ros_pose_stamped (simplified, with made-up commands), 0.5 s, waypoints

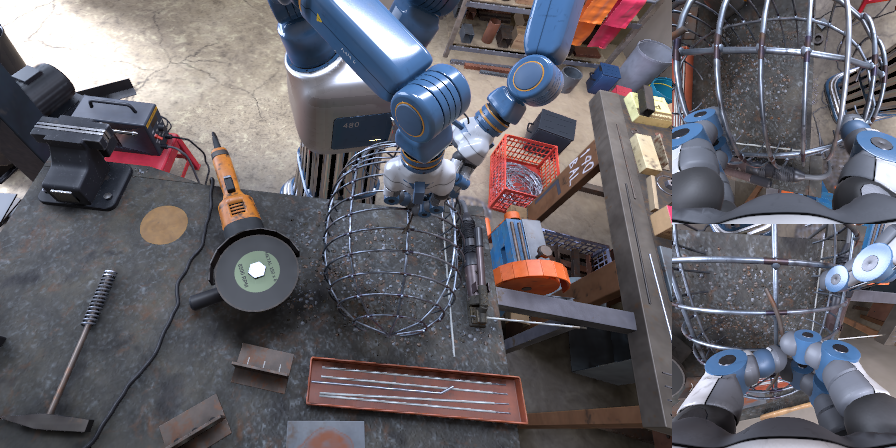R 584 -57 243, 2 19 -98, 35 92 19, 0, tips 0 -9 107, 15 6 111, -15 6 110. L 484 45 195, 6 -52 -85, -95 22 -20, 103, tips 0 63 116, 15 -63 118, -15 -62 117. Camera 876 -309 739, -47 18 -86, 23 97 8
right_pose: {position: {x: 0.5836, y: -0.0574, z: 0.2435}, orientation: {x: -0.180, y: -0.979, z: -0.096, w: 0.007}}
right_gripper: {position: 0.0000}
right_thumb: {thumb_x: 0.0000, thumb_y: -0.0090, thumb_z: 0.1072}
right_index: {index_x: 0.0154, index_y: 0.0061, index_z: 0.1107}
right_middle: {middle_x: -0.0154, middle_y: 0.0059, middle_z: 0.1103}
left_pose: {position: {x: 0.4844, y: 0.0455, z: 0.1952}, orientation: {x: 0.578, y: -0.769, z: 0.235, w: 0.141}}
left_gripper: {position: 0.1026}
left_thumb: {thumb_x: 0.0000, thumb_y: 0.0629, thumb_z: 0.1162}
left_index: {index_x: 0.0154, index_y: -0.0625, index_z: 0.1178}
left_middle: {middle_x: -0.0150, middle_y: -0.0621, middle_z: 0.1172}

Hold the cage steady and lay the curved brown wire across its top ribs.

right_pose: {position: {x: 0.5817, y: -0.0581, z: 0.2351}, orientation: {x: -0.179, y: -0.976, z: -0.123, w: 0.002}}
right_thumb: {thumb_x: 0.0000, thumb_y: -0.0063, thumb_z: 0.1050}
right_index: {index_x: 0.0154, index_y: 0.0051, index_z: 0.1095}
right_middle: {middle_x: -0.0154, middle_y: 0.0047, middle_z: 0.1095}
left_pose: {position: {x: 0.4843, y: 0.0455, z: 0.1955}, orientation: {x: 0.578, y: -0.769, z: 0.235, w: 0.140}}
left_gripper: {position: 0.0879}
left_thumb: {thumb_x: 0.0000, thumb_y: 0.0605, thumb_z: 0.1168}
left_index: {index_x: 0.0154, index_y: -0.0610, index_z: 0.1182}
left_middle: {middle_x: -0.0150, middle_y: -0.0595, middle_z: 0.1178}
